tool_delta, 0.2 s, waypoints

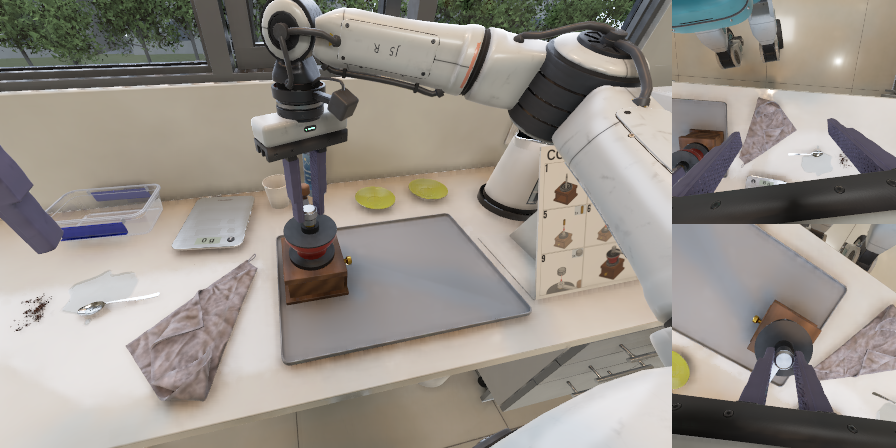R -48 281 377, 0 100 0, -83 0 -56, 29. L -291 136 125, 0 100 0, -91 0 -41, 128. Base. Camera 467, 0 64 77, 100 0 0

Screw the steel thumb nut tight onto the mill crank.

R500500500500500555471 B500500500
